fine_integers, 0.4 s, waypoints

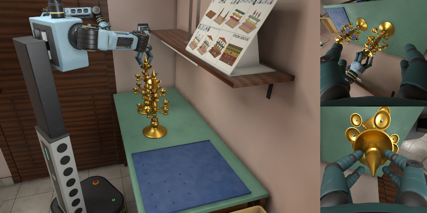R 560 -37 355, 0 0 -100, -99 15 0, 37, tips 18 -27 131, 19 26 131, -19 26 131, -19 -27 131. L 460 201 485, -2 -59 -81, 56 66 -50, 112, tips 19 66 131, 19 -66 131, -19 -66 131, -19 66 131. Base. Camera -424 -1176 782, 63 63 -45, 71 -71 -1
56028,-3681,35470,-20485,23809,24,3695,1846,-2668,13083,1857,2646,13104,-1857,2602,13062,-1857,-2672,13080,46022,20118,48529,8353,27103,-8939,11170,1859,6611,13104,1857,-6609,13103,-1857,-6609,13104,-1857,6614,13101,0,0,0

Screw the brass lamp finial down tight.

56004,-3639,35506,-20383,23913,25,924,1846,-1559,12933,1857,1174,12862,-1857,1299,12871,-1857,-1261,12889,46005,20106,48542,8357,27105,-8923,11170,1859,6611,13104,1857,-6609,13103,-1857,-6609,13104,-1857,6614,13101,3,-2,1
